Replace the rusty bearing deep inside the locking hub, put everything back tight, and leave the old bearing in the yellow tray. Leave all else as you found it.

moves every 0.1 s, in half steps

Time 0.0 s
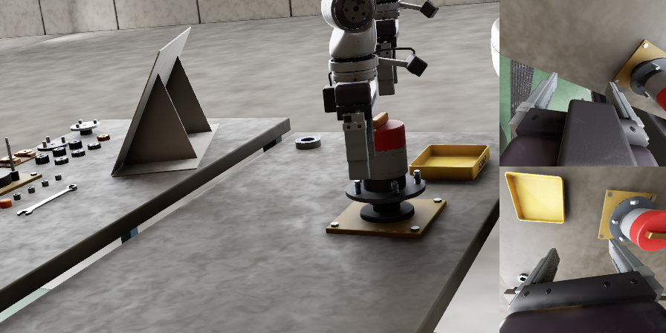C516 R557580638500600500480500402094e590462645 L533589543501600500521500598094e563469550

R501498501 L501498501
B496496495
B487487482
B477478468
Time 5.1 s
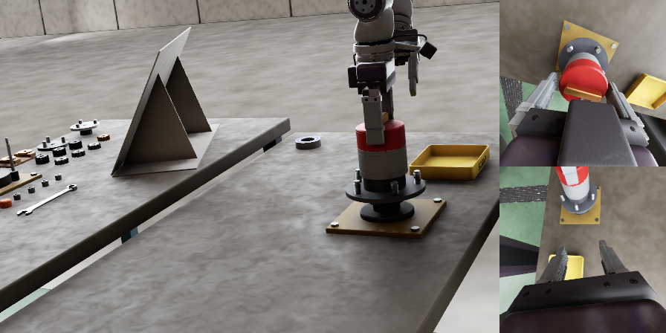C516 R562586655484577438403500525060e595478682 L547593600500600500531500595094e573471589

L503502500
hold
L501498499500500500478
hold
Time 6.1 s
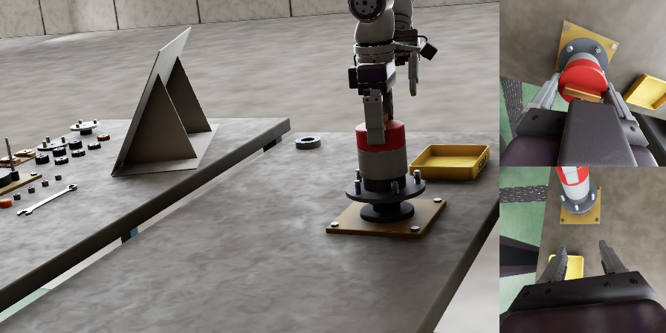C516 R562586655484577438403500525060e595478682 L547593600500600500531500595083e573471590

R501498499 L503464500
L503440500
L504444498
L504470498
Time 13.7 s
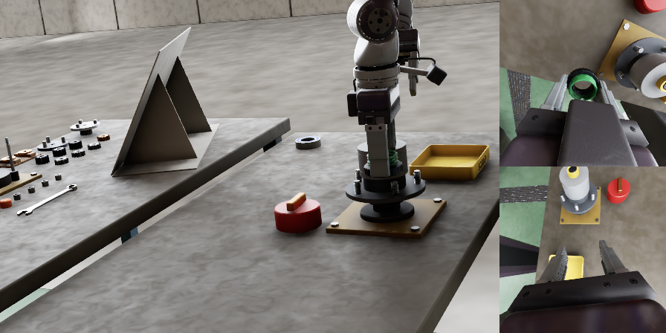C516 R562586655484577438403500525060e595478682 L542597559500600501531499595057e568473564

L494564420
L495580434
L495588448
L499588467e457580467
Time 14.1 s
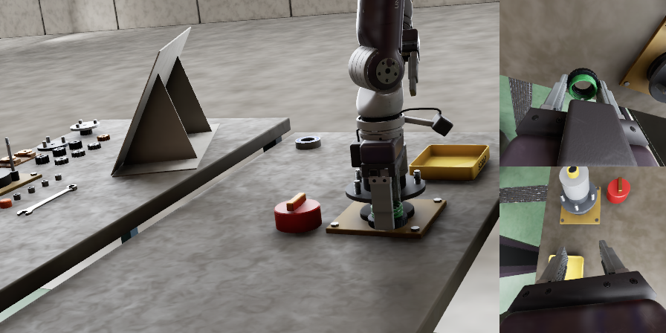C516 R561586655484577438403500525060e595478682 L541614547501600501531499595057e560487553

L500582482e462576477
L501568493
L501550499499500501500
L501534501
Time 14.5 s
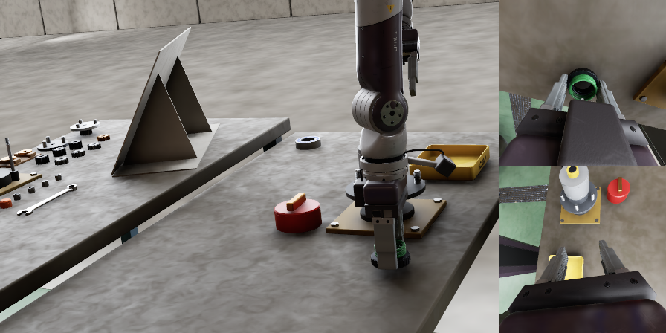C516 R561586655484577438403500525060e595478682 L541628545500600501531499595057e554501549

L504524501
L504510501
hold
L501500501
hold
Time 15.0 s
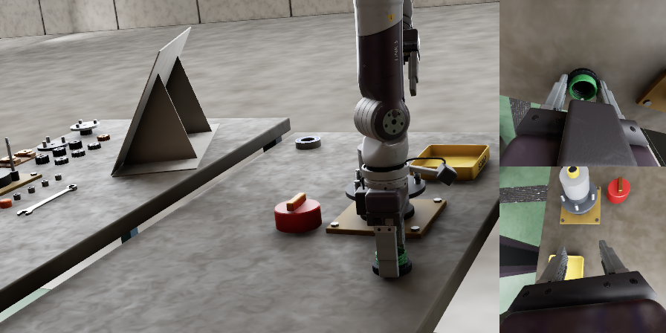C516 R562586655484577438403500525060e595478682 L541630545500600500531500595057e553504549

L501498501
hold
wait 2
L503498500500500500517
hold
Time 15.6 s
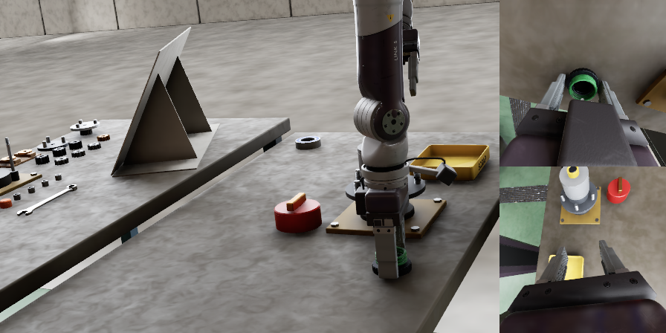C516 R562586655484577438403500525060e595478682 L541630545500600500531500595074e553504549

hold
hold
hold
L501484501
L501464501
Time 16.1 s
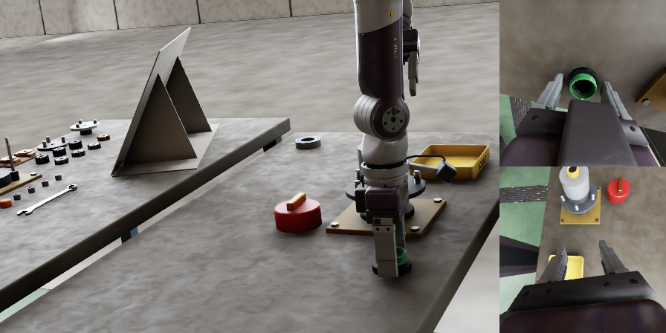C516 R561586655484577438403500525060e595478682 L541628545500600500531500595074e553503549

L502436504
L503412505
L506400521
L507400541
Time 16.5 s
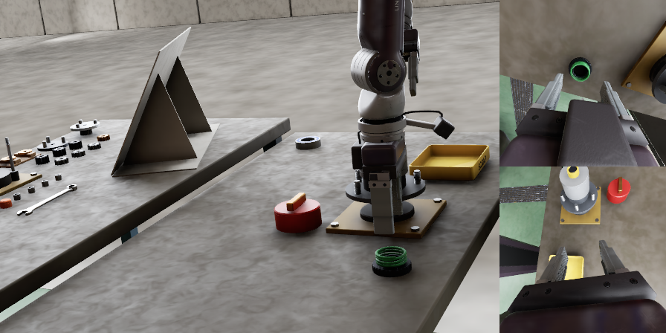C516 R562586655484577438403500525060e595478682 L541610548500600500531500595074e559488552

L510412565500500500500
L511426582500500500474
L513442594
L513454603
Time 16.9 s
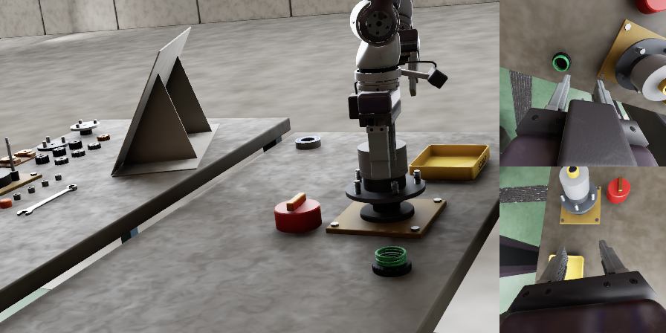C516 R562586655484577438403500525060e595478682 L543596565499600499531501595048e567474565

L515464610
L515470610
L515476612
L515482610
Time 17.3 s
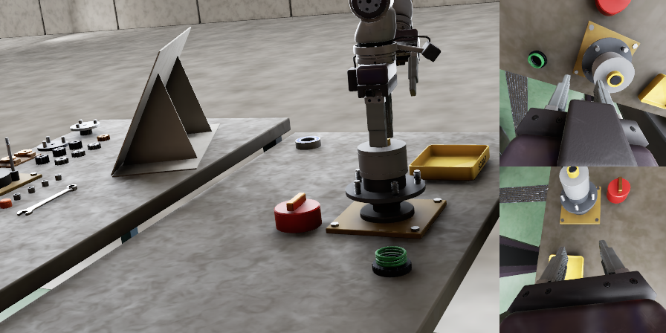C516 R562586655484577438403500525060e595478682 L546591587499600499531502595048e573469580

L513498594
L510514576504500498500
L507526546
L503530518
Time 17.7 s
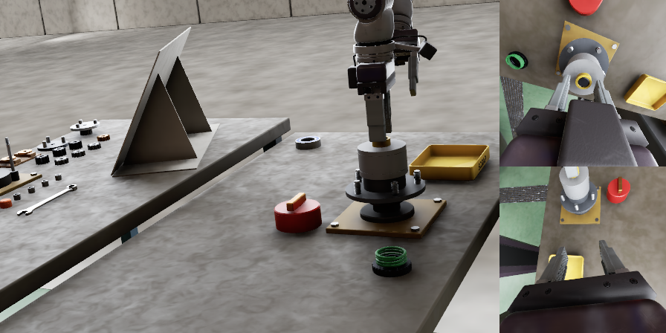C516 R562586655484577438403500525060e595478682 L547594600500600499531501595048e573471589

L503522503
hold
hold
L501500499500500500472
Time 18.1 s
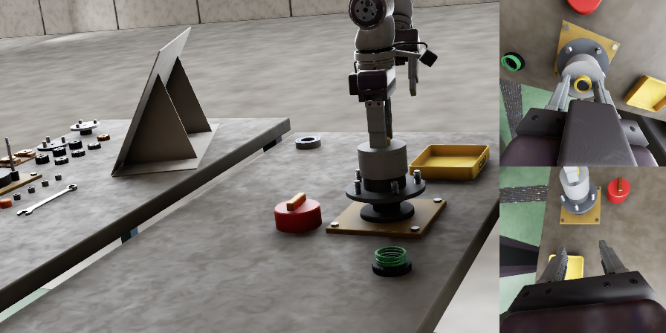C516 R562586655484577438403500525060e595478682 L547596600500600500531500595047e572473590

L501500499
hold
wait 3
L501494499
L501484499
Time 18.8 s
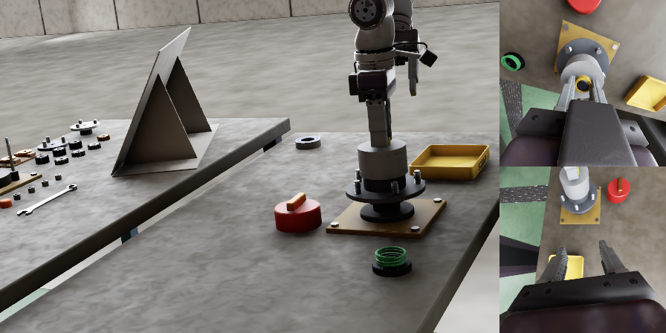C516 R562586655484577438403500525060e595478682 L547596600500600500531500595031e571474590

L501456499
L498432496
L479444479
L451468459
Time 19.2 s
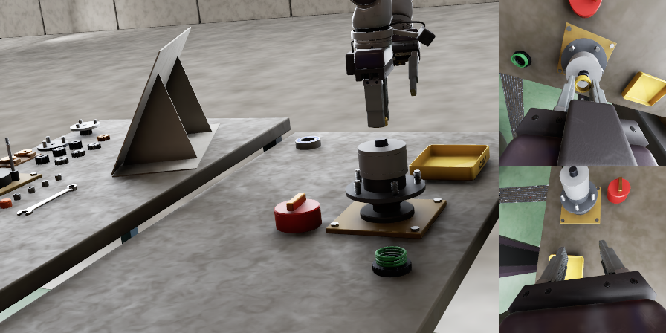C516 R562586655484577438403500525060e595478682 L546586599500600500531500595031e577467587

L428494442
L418512436
L421530435
L428544439
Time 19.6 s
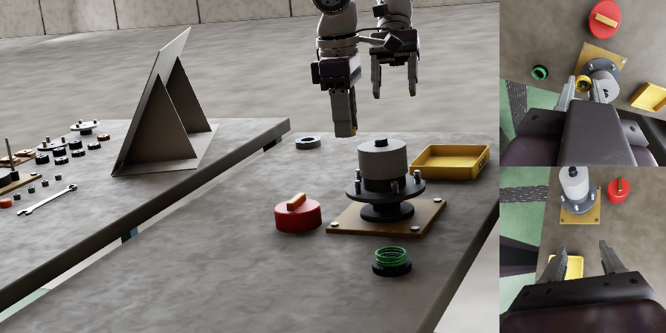C516 R561586655484577438403500525060e595478682 L530588587501600501531499595031e567472579

L440564447
L449582458
L463598470
L478602480
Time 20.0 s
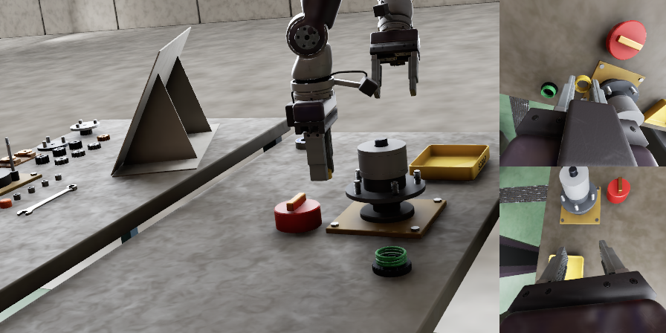C516 R562586655484577438403500525060e595478682 L519604578501600501531499595031e555487575

L489600488
L495592493
L500576497
L503558500
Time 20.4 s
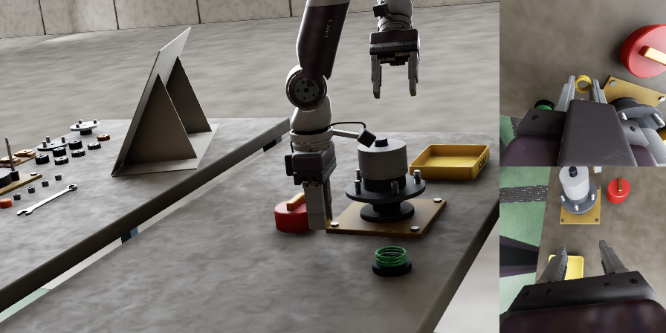C516 R562586655484577438403500525060e596477682 L517621576501600500531499595031e548503574

L501542501
L501526501
L503512500
hold
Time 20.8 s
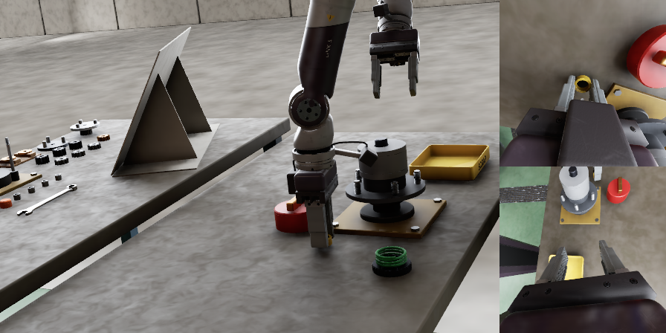C516 R562586655484577438403500525060e595477682 L517629576500600500531500595031e546508574

hold
hold
L501504501
L501508501
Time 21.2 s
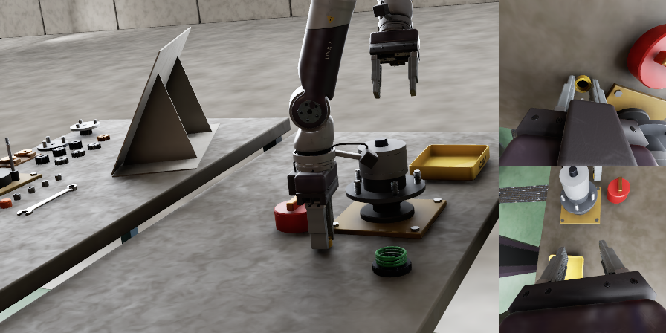C516 R562586655484577438403500525060e595478682 L517630576500600500531500595031e546509574

hold
L503500500499500501518
hold
hold
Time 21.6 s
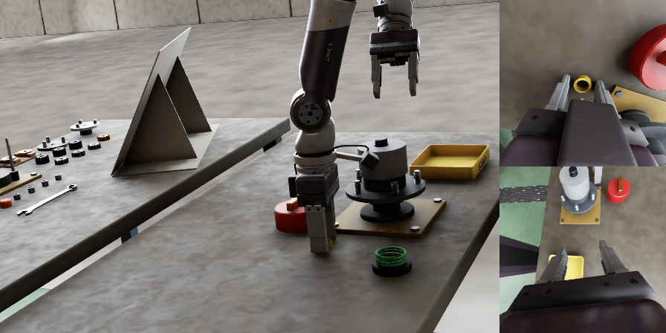C516 R562586655484577438403500525060e595478682 L517631576500600500531500595049e546509575

hold
L500494500
L500480500
L503462500
L503436500
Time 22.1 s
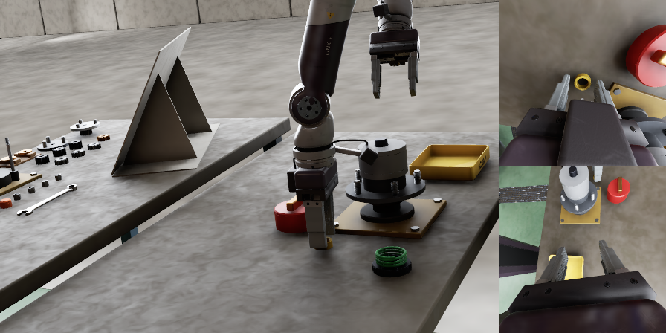C516 R562586655484577438403500525060e595478682 L517627576500600500531500595049e547506575

L504414501
L510400506
L518398513
L531400525501500499500
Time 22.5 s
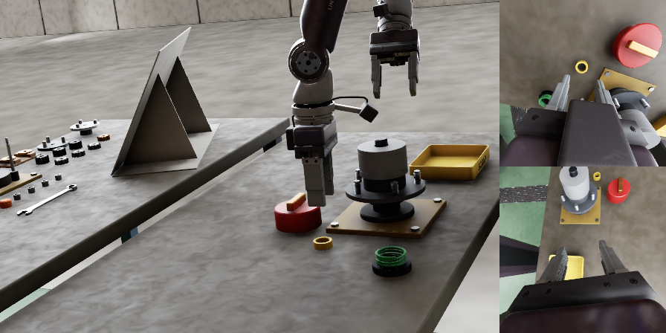C516 R562586655484577438403500525060e595478682 L518608577499600500531501595049e554490575

L546410535501500499540
L562432547501500499540
L574448558500500497531
L580466563
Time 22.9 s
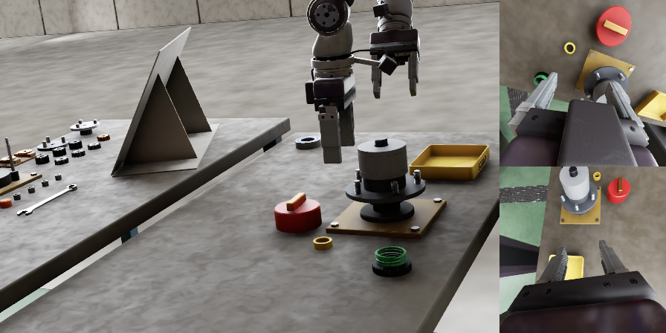C516 R562586655484577438403500525060e595478682 L530593586499600500531500595094e565475580

L582478564
L579496562
L570512554
L546538535
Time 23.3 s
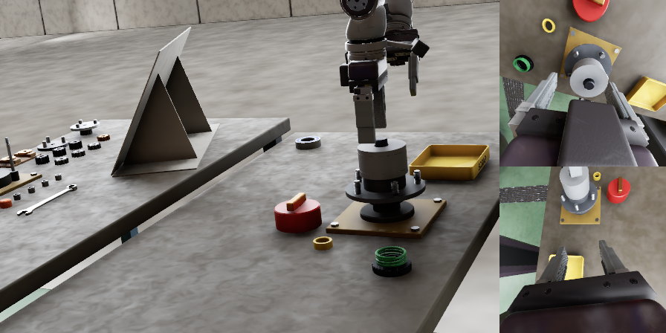C516 R562586655484577438403500525060e595478682 L545592599500600499531501595094e573471588

L518558513
L504556501
L500536500
L503518500501500501500
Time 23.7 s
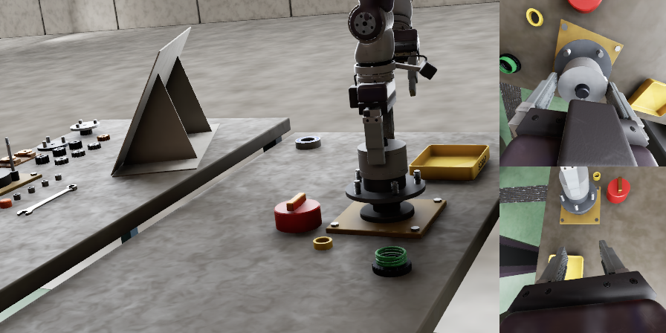C516 R561586655484577438403500525060e595478682 L547602601501600500531500595094e568478592

hold
hold
L501498499500500500478
hold
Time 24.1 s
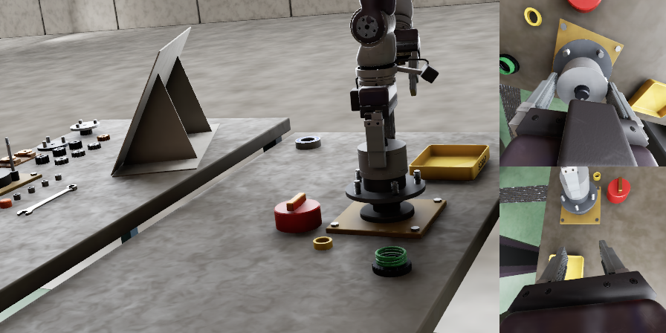C516 R562586655484577438403500525060e595478682 L547603601500600500531500595082e568479592

hold
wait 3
L501494501
L503486500
L501470499
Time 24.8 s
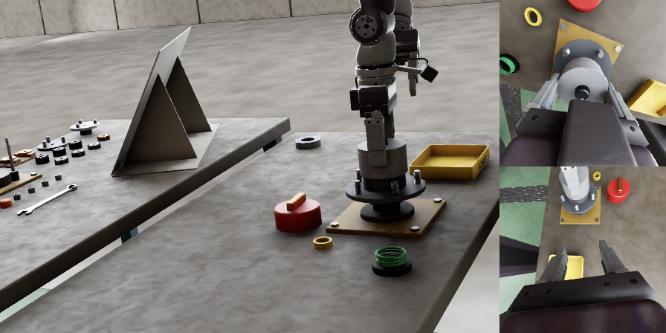C516 R561586655484577438403500525060e595478682 L547602601500600500531500595083e569478592

L501454499
L503430500
L499416499
L477424487
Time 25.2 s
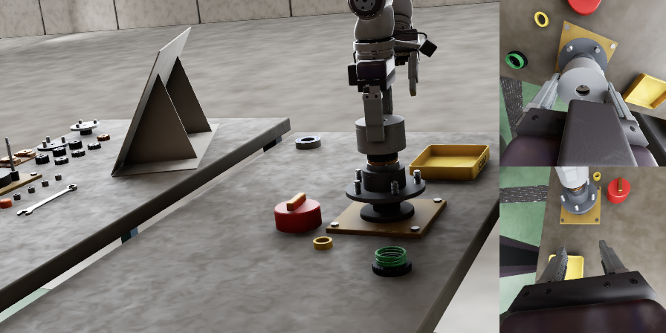C516 R562586655484577438403500525060e595478682 L547590600500600500531500595083e576469589

L450442475
L424472462
L409500455
L401514449
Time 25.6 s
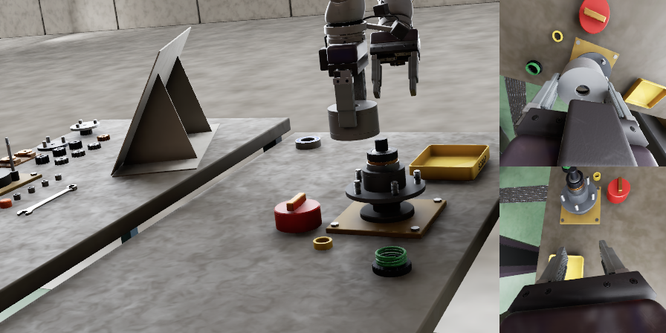C516 R562586655484577438403500525060e595478682 L533583594501600500531499595083e572469583

L403520449
L405526451
L408534453
L414548456
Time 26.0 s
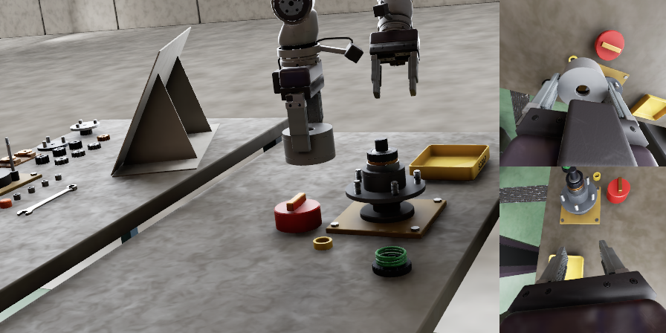C516 R562586655484577438403500525060e596477682 L513589584501600500531499595083e559480578

L421560459
L433576467
L447586475
L466590484
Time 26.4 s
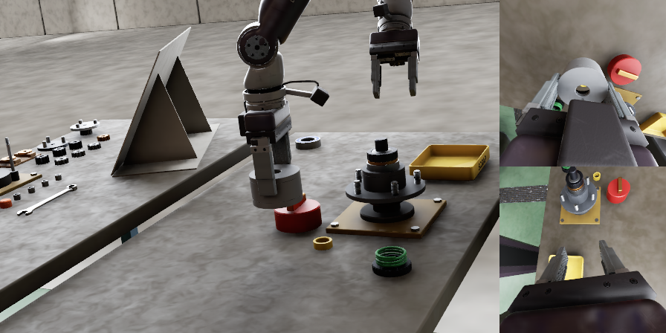C516 R561586655484577438403500525060e596477682 L499605577501600500531499595083e548498574

L482586490
L494572495
L500556500
L501536501
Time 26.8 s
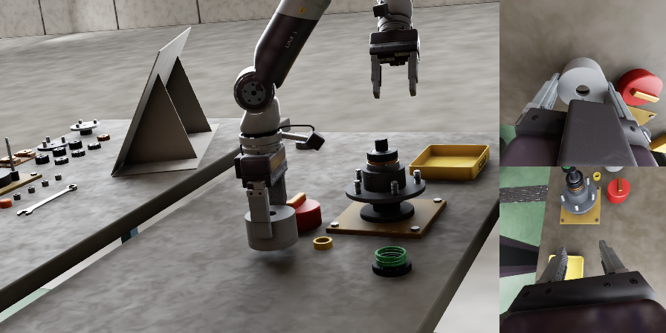C516 R562586655484577438403500525060e596477682 L496621575501600500531500595083e544512573

L501524501
L503510500
hold
hold
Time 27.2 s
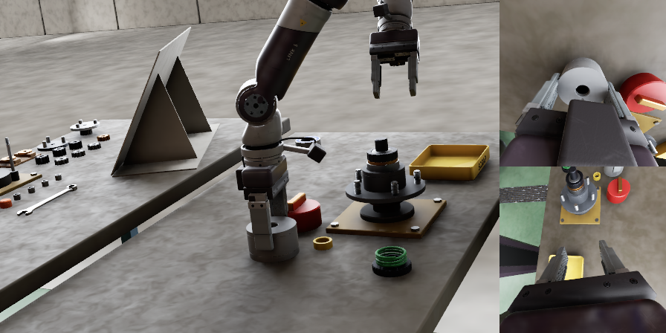C516 R561586655484577438403500525060e596477682 L496625575500600500531500595083e543515573

hold
L501496501
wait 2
L503496500
L503500500500500500511
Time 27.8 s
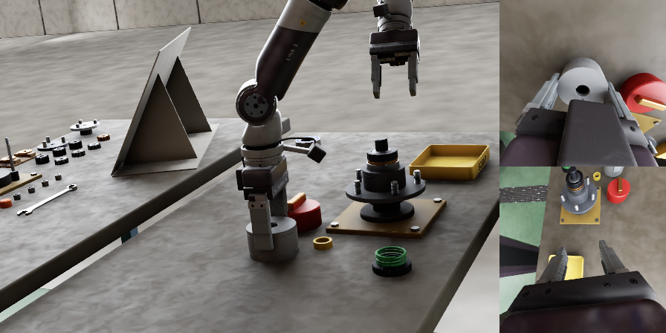C516 R562586655484577438403500525060e596477682 L496625575500600500531500595083e543515573

hold
hold
hold
L503488500
L503466500
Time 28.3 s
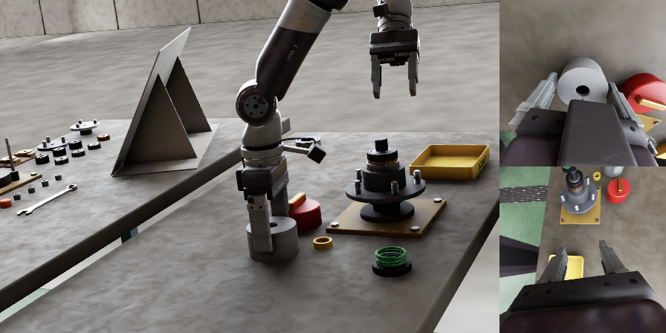C516 R561586655484577438403500525060e595478682 L496625575500600500531500595094e543515573

L504440501499518501500
L506416502499550501500
L513410506500578500500
L526416513500596500500
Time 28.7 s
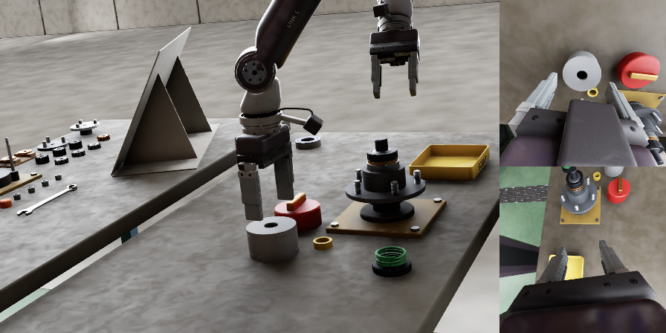C516 R562586655484577438403500525060e595477682 L497610576499600500558500581094e546502573

L541434520499604499500
L553448525499606499500
L563458529499608499474
L568466531499606499500
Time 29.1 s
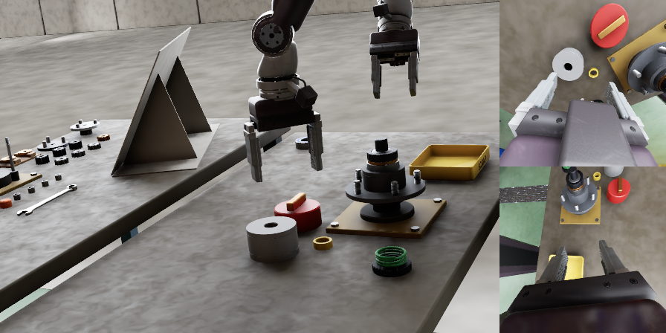C516 R562586655484577438403500525060e595478682 L507598581499600500598501520094e553488576

L573472535499606499500
Re501500499 L577478539499606499500e533454524
L580482539499606499500
L579482538501606499500
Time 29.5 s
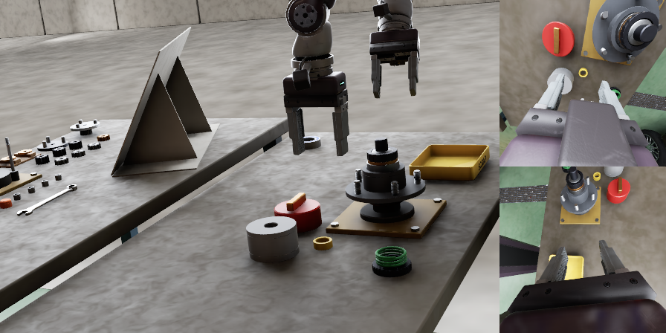C516 R562586655484577438403500525060e596478682 L522593588499600500585500447068e561478581

L582482538500606497500
L582482538499606499500
L580486539500604500500
L579494538501604499500
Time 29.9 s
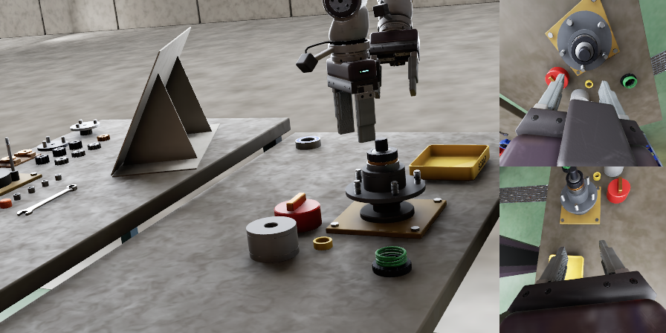C516 R562586655484577438403500525060e596478682 L538590596499600500525500403068e570471586

L564516530500586497500
L538546518500552500500
L519560509500524500500
L507550501
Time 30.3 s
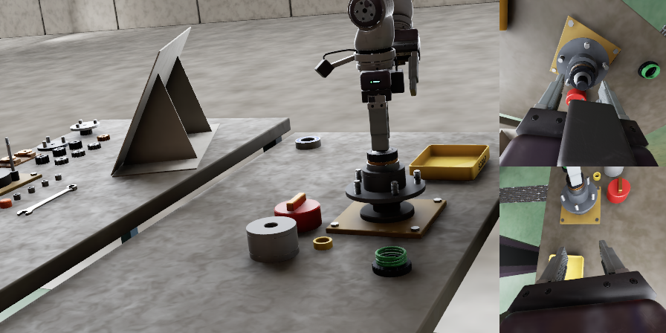C516 R562586655484577438403500525060e596478682 L547598601500600499482499402068e570475591

L503530500
hold
L503500500501500501472
hold
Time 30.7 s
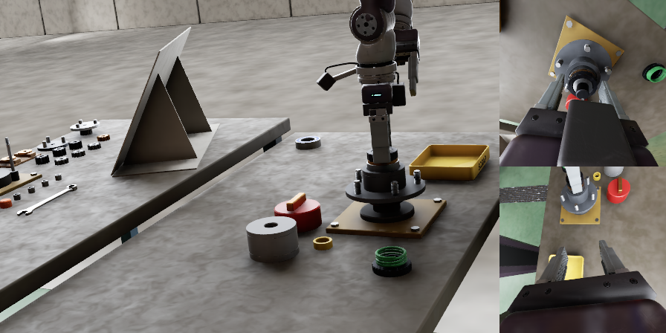C516 R562586655484577438403500525060e596478682 L548602601500600500482500402059e568478592

hold
hold
hold
hold
L500498500501476499500
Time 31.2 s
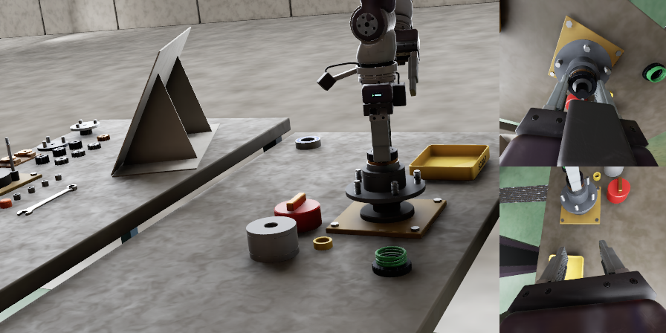C516 R562586655484577438403500525060e596478682 L548602600500600500482500402051e568478592

L500498500501448499500
L500498500500416500500
L500498500500396500500
L500498500501388501500
